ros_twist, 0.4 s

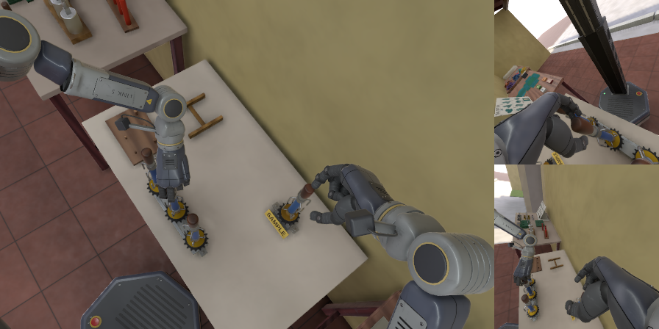R 476 -211 1392, -21 37 -90, 87 49 0, 24, tips 15 20 124, 15 74 125, 7 43 74, -10 40 66, -22 39 60. L 413 98 1062, 0 0 -100, 76 65 0, 38, tips 15 -20 124, 24 -73 125, 6 -73 125, -10 -40 62, -21 -39 57. Base. Camera 232 -172 1946, 37 15 -92, 59 -80 10

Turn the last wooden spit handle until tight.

right_twist: {linear: {x: 0.000, y: 0.000, z: 0.000}, angular: {x: 0.00, y: 0.00, z: 0.00}}
right_gripper: {position: 0.024}
right_thumb: {thumb_x: 0.000, thumb_y: 0.000, thumb_z: 0.000}
right_index: {index_x: 0.000, index_y: 0.000, index_z: 0.000}
right_middle: {middle_x: 0.000, middle_y: 0.000, middle_z: 0.000}
right_ring: {ring_x: 0.000, ring_y: 0.000, ring_z: 0.000}
right_little: {little_x: 0.000, little_y: 0.000, little_z: 0.000}
left_twist: {linear: {x: 0.000, y: -0.001, z: 0.000}, angular: {x: -0.01, y: -0.01, z: 1.92}}
left_gripper: {position: 0.038}
left_thumb: {thumb_x: 0.000, thumb_y: 0.000, thumb_z: 0.000}
left_index: {index_x: -0.001, index_y: 0.002, index_z: 0.002}
left_middle: {middle_x: 0.000, middle_y: 0.000, middle_z: 0.000}
left_ring: {ring_x: 0.000, ring_y: -0.003, ring_z: 0.004}
left_little: {little_x: 0.000, little_y: -0.002, little_z: 0.003}
cmd_vel: {linear: {x: 0.000, y: 0.000}, angular: {z: 0.000}}
